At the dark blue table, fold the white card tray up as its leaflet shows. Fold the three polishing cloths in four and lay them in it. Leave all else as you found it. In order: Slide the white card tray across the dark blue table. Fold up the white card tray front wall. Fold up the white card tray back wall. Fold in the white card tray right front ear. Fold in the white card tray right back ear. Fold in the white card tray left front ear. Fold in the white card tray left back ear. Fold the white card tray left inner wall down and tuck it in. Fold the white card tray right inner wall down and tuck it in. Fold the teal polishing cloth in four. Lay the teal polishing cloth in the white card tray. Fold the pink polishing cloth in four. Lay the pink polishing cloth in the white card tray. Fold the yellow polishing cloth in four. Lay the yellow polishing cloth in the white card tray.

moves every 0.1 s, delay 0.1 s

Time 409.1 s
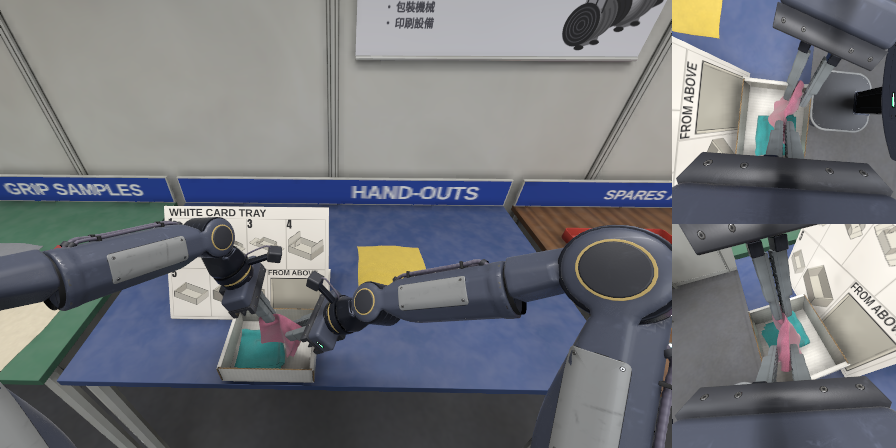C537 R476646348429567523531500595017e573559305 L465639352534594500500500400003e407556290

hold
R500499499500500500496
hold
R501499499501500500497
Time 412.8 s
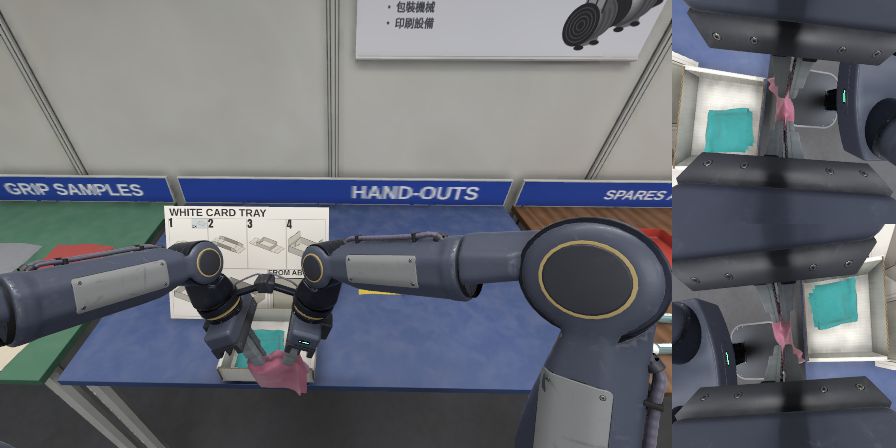C537 R477639327465593484501517599004e554548296 L464639327534593484500483401003e408549277

R501506485496499500500 L501506484496500500500
R501507489496499500500 L500508489496500500500
R501509493497500500500 L500509494497500500500
R500508496 L500507496498500500500
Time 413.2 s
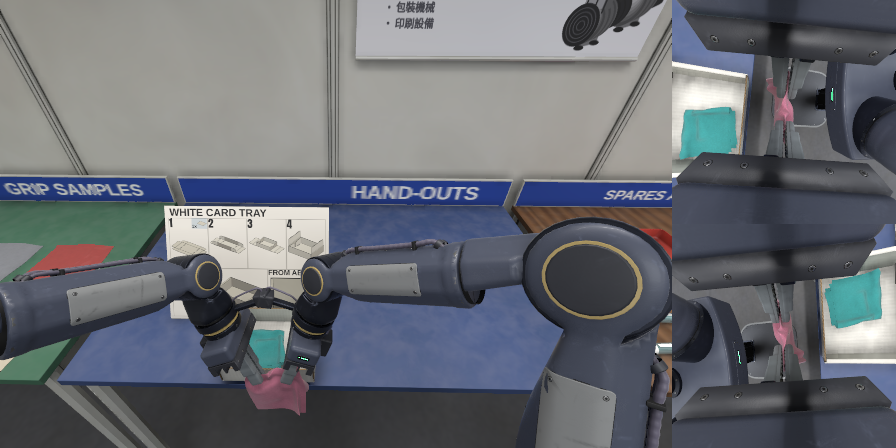C537 R477641321465591479500523597004e554548297 L464642321534592479499478402003e408549276

R500505498499500500500 L501505497
R501502498
hold
hold
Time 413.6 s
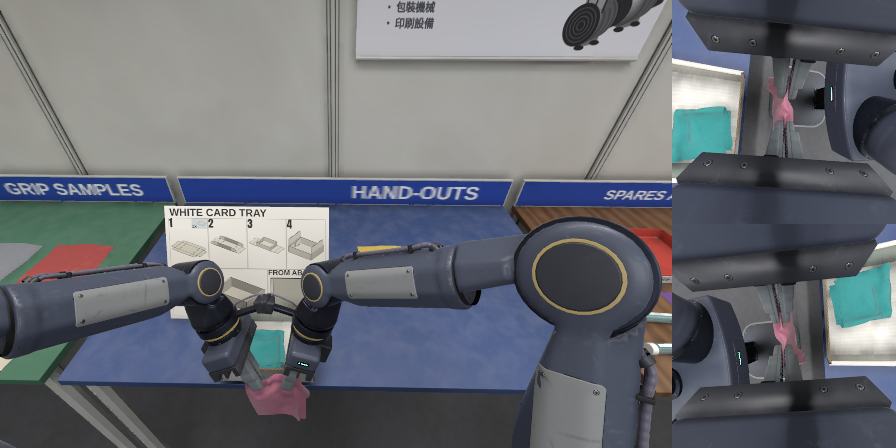C537 R477644320466591477501525597004e554549298 L464644320534591477499476403003e407550278

hold
hold
hold
hold
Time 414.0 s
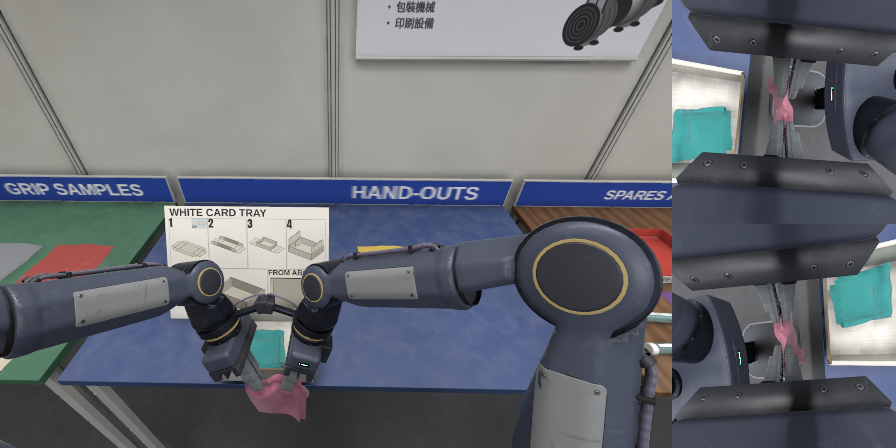C537 R477644320466591477501524597004e554549298 L464644320534591477499476403003e407550278

hold
hold
hold
hold
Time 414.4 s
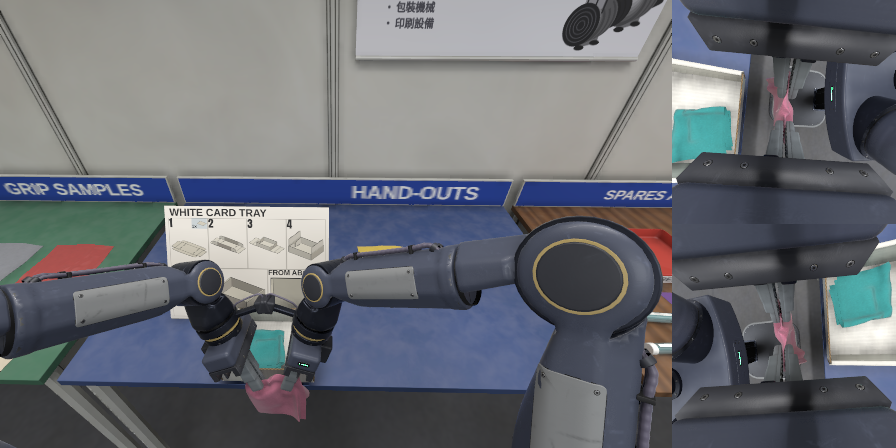C537 R477644320466591477501524597004e554549298 L464644320534591477499476403003e407550278

hold
hold
hold
hold
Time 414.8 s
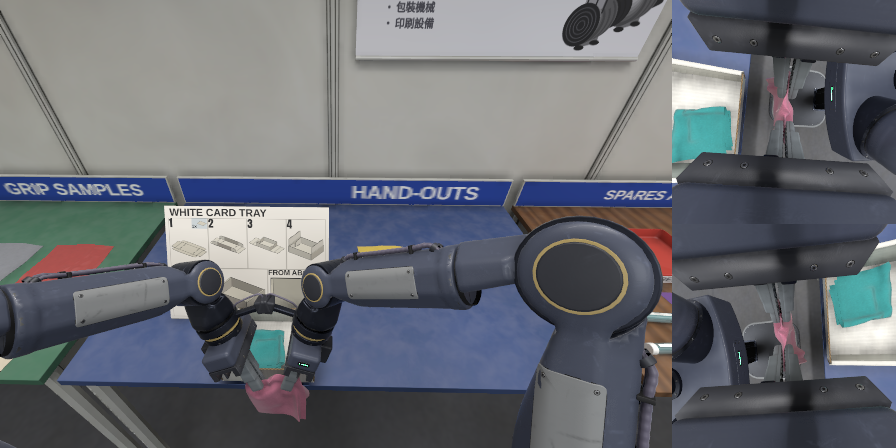C537 R477644320466591477501524597004e554549298 L464644320534591477499476403003e407550278

R500500501499500500500 L500500501498500500500
R500501503498501500500 L499501503
R500502505498501500500 L499502505498500500500
R500502505498501500500 L499502505497501501500
